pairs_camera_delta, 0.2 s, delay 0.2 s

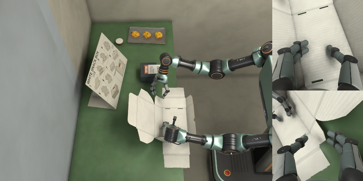R 143 25 1788, -14 90 41, -80 -35 48, 52, tips 0 -35 145, 12 34 147, -12 34 147. L 221 222 1718, 16 -4 99, 95 29 -14, 49, tips 0 33 145, 12 -33 147, -12 -32 146. Base. Camera 2368, -6 -55 -83

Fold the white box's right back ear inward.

R: position x=-8 y=+25 z=+16 rotation rx=+0.7 ry=+5.5 rz=+3.2 grip=+1 thumb thumb_x=+0 thumb_y=+0 thumb_z=+0 index index_x=+0 index_y=+0 index_z=+0 middle middle_x=+0 middle_y=+0 middle_z=+0 | L: position x=+1 y=+7 z=+10 rotation rx=-0.3 ry=-0.4 rz=+0.0 grip=+2 thumb thumb_x=+0 thumb_y=+1 thumb_z=+1 index index_x=+0 index_y=+0 index_z=+0 middle middle_x=+0 middle_y=-2 middle_z=+1 | base forward=+0 left=+0 turn_left=+0.0
